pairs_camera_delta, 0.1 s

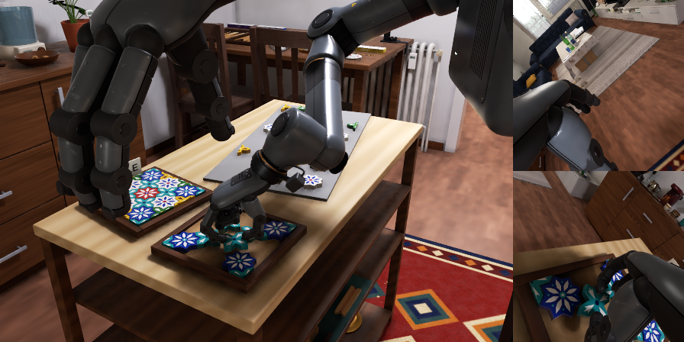R -40 122 830, 0 90 44, -100 0 2, 15, tips 17 24 108, 26 67 109, 6 45 63, -14 42 57. L -65 -15 314, 1 90 43, 63 -34 69, 96, tips 17 13 122, 29 -106 123, 6 -107 125, -18 -107 121. Base. Camera 1285, -1 -90 -44

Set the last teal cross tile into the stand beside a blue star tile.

R: position x=+0 y=+3 z=+1 rotation rx=+0.5 ry=+0.2 rz=+0.0 grip=-15 thumb thumb_x=+1 thumb_y=+6 thumb_z=-2 index index_x=-1 index_y=-8 index_z=-3 middle middle_x=+0 middle_y=+0 middle_z=+0 ring ring_x=+0 ring_y=+1 ring_z=-1 | L: position x=+0 y=+0 z=+0 | base forward=+0 left=+0 turn_left=+0.0
